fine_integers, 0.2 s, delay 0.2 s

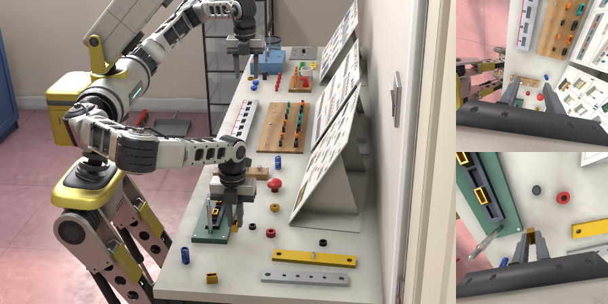R 414 -209 70, 1 0 -100, 100 -2 1, 14. L 372 291 288, 0 0 -100, 100 2 0, 47. Base. Camera 708 -1606 986, -19 87 -45, 98 19 -5
41414,-20943,7026,22348,21996,22,1419,37209,29096,28835,-22000,-22399,-25,4686,0,0,0

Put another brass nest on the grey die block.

36115,-12017,9052,22138,22289,37,8,37208,29095,28839,-22004,-22401,-25,4686,14,-1,-1
